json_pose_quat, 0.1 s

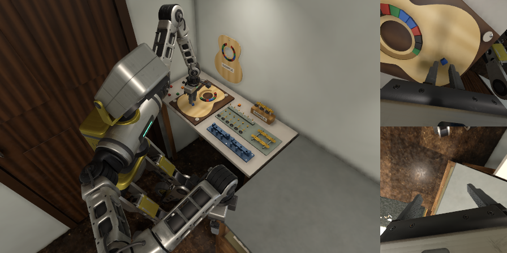R 428 -183 221, 0 0 -100, 0 100 0, 110. L 118 457 42, -9 -6 -99, -25 -96 8, 26. Base. Camera 476 -446 950, -26 60 -76, 95 31 -8
{"right": {"position": [0.428, -0.183, 0.221], "rotation": [0.000, 0.000, -1.000, 0.000], "gripper": 0.110}, "left": {"position": [0.118, 0.457, 0.042], "rotation": [0.037, 0.990, -0.128, -0.039], "gripper": 0.026}, "base": [0.000, 0.000, 0.000]}

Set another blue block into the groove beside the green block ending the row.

{"left": {"position": [0.118, 0.458, 0.042], "rotation": [0.023, 0.959, -0.282, -0.020]}}
